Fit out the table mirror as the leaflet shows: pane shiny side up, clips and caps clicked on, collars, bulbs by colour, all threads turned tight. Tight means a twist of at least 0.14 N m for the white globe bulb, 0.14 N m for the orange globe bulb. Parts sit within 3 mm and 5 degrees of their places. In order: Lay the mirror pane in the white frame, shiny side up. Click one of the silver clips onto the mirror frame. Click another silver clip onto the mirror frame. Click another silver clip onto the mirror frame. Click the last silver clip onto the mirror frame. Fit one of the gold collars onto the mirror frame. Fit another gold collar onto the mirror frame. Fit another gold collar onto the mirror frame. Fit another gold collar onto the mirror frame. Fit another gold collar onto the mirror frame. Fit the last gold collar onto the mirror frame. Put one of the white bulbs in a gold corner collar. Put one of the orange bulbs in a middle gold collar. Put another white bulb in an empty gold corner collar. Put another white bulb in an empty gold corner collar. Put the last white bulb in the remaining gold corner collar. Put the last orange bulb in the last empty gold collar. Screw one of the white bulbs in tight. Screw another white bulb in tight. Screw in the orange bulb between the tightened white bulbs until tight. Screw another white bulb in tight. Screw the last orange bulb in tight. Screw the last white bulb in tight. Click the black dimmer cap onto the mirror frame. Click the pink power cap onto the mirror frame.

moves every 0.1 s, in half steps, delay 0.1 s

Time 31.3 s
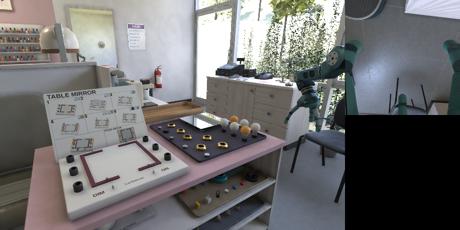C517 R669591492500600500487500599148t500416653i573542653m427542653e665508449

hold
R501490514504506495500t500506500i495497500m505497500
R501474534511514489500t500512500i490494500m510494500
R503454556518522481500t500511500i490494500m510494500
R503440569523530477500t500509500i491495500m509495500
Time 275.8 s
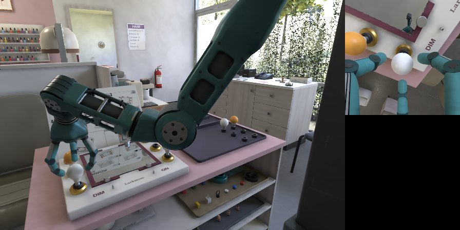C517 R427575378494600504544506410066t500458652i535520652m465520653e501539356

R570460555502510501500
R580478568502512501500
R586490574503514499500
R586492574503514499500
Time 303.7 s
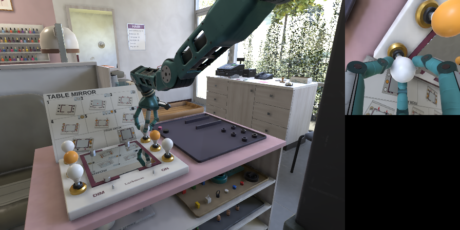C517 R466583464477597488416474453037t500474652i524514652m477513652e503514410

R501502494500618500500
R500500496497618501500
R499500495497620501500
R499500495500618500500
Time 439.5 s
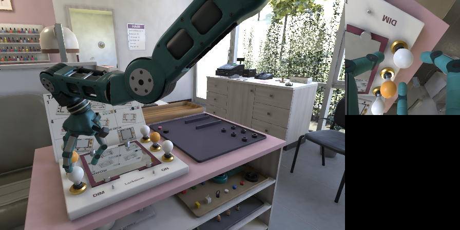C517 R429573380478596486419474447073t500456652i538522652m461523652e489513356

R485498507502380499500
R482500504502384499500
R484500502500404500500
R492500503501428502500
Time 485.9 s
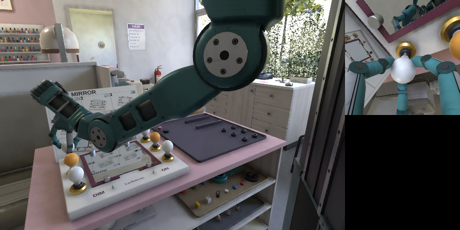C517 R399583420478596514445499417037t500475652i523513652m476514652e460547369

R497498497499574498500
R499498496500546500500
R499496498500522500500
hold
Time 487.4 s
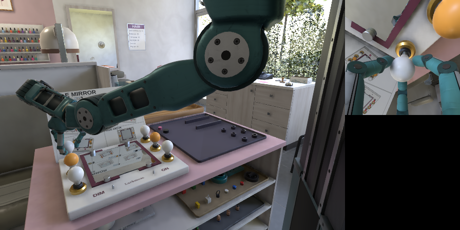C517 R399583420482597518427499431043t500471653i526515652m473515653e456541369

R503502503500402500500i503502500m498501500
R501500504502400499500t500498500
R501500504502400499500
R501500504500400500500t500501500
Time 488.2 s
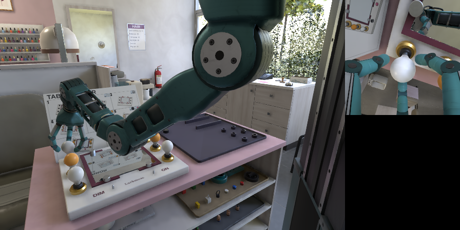C517 R399583420478597488547500412052t500465652i530517652m471517653e469553376

R498500501500468500500
hold
R501500497
R502500499498500501500
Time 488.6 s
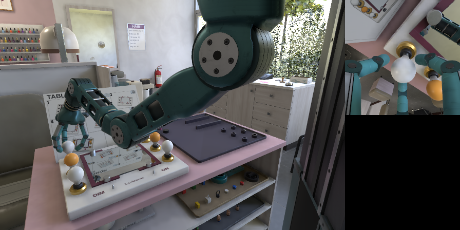C517 R399583420482597483570500428052t500465652i530517652m471517653e470550379

R502500499
R500500500
hold
hold
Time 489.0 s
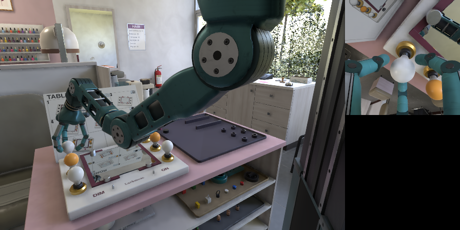C517 R399583420482597482570500428052t500465652i530517652m471517653e470550379

hold
R499500498
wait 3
Rt500505500i496498500m505497500
hold
Rt500505500i496498500m505497500
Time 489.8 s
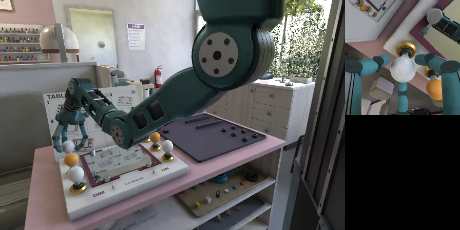C517 R399583420482597482570500428048t500468652i528516652m473516653e470550379

Rt500505500i496498500m505497500
Rt500505500i496498500m501499500
Rt500505500i499499500
Rt500502499i496498499m505497498
Rt500506497i490494496m512493495
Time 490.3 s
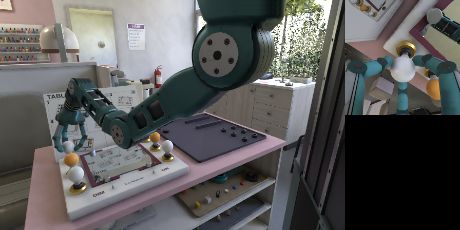C517 R399583420482597482570500428040t500473653i525514653m475514653e470550379

Rt500508496i487493494m515491493
Ri488493495m514492494
R500498500500510500500t500508497
R500498500500530500500
R500498500500556500500
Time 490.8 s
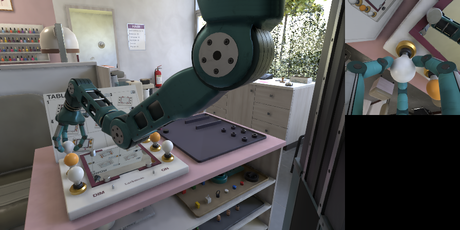C517 R399583420481597482566499425038t500474652i524514652m477513652e470551378

R501498497500582500500
R501498497502596499500t500509497i488493495
R501498496502602499500t500510496i486492494m515491493
R501498496500602500500t500512496i484491493m517490493
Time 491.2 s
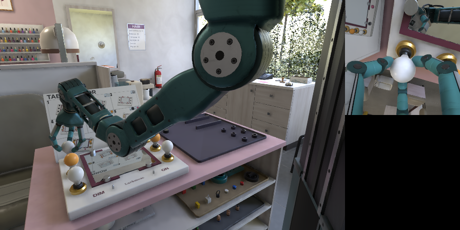C517 R399583420475597496514500401037t500474652i524514652m477513652e466553371

R501498496500602500500m518490492
R501498496499604498500
R498498494499604498500t500512495
R499498496500592500500
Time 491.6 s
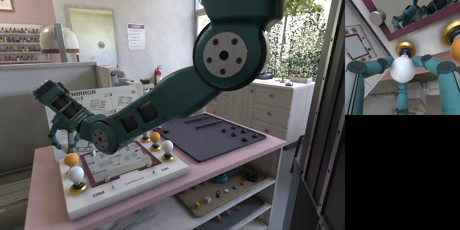C517 R399583420477597512452499412037t500474652i523514652m477513652e460547369

R499498496500572500500
R501498496500546500500
R501498496500522500500
hold
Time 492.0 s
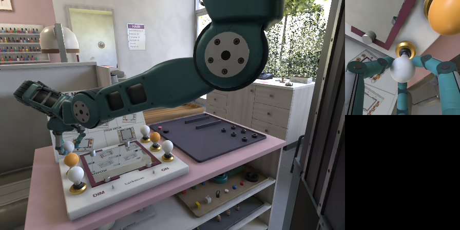C517 R399583420487596523414500449037t500474652i523513652m477513652e451529370

hold
hold
R501498497498498501500t500506498i492496497m509495497
R501498497498496501500t500499500i499500500m501500500
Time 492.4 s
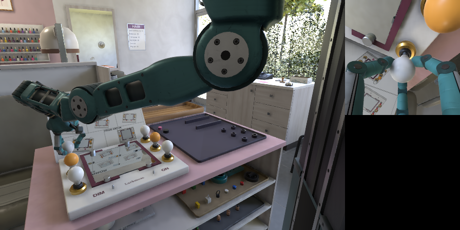C517 R399583420487597523413500450037t500474652i523514652m477513653e451528370

R501498497500494500500i501500500m499500500
R501498497500488500500t500499500i501501500m499501500
R499500498500474500500t500498500i502501500m499501500
R500500500500456500500t500498500i502501500m499501500
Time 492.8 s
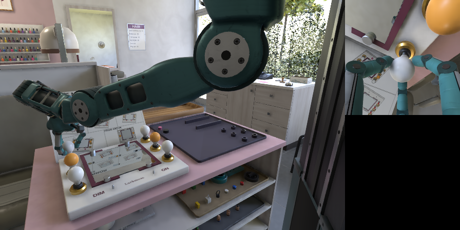C517 R399583420486597522416500445042t500471652i525514652m474515653e452530370

R501500502500432500500t500494500i504503500m495503499
R503500503500412500500t500494500m496502499
R504500505500400500500t500497500i503502500
R502500506500400500500
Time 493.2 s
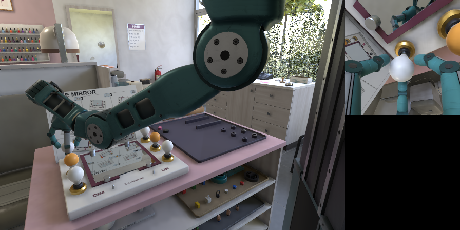C517 R399583420476597509462500407052t500465652i529517652m471517652e461548369

R501500504500400500500
R499502504501400502500
R499502503501400502500
R499500503500402500500
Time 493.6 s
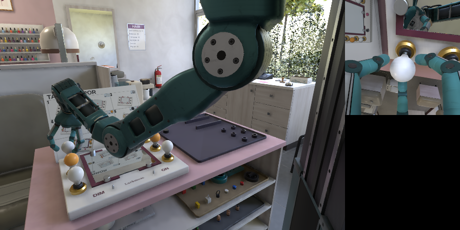C517 R399583420476597492531500405052t500465652i530517652m470517652e468553374

R499498503500420500500
R499498503499440503500
R500500500499468503500
hold
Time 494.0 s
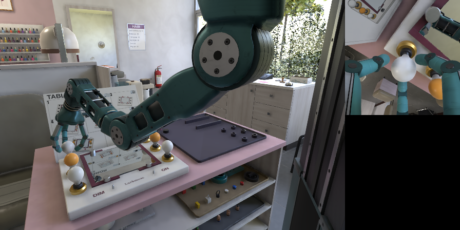C517 R398583420481597482569500428052t500465652i530517652m470517652e470551379

hold
R500500500
Rt500503500i498499500m502499500
Rt500505500i496498500m504498500
Rt500505500
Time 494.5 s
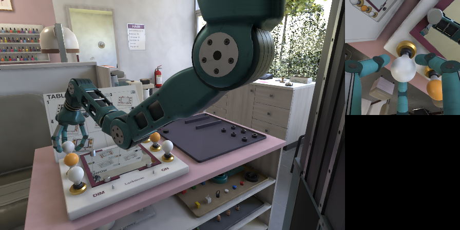C517 R399583420481597482569500428050t500467652i529517652m471517652e470551379

Rt500505500i496498500m504498500
Rt500505500i496498500m504498500
Rt500505500i496498500m504498500
Rt500505500i500500499m499500500
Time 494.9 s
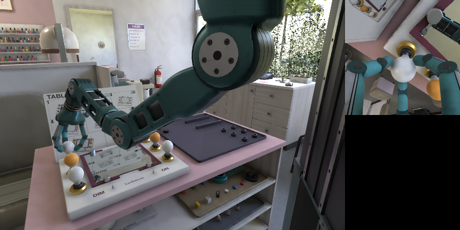C517 R399583420481597482569500428040t500474653i525515653m475515653e470551379

Rt500504498i494496497m506497497
Rt500509496i487493495m513493495
Rt500512494i482490492m518490492
R500498500500502500500
R502498499500520500500
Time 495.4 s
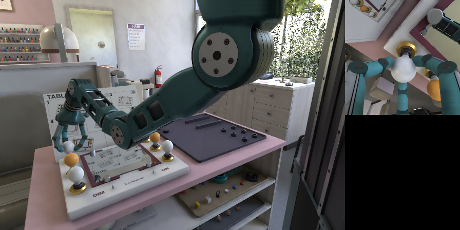C517 R399583420481597482569500428037t500475652i524514652m476514652e470551379

R501498497500542500500i483491493m516491493
R503498497500568500500
R503498497500588500500
R503500495500600500500
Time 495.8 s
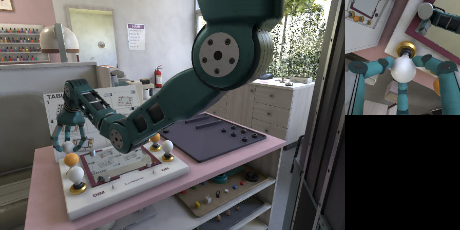C517 R399583420476597489540500408037t500475652i524514652m476514652e469553374

R502500493499604498500
R500498494499604498500
R500500494499602498500
R500498494501602497500
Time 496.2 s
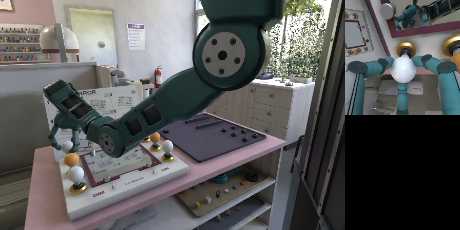C517 R399583420475597507469499405037t500475652i524514652m476514652e461548369

R497498492499600498500
R498498494499582498500
R498498494500560500500
R498498494500534500500
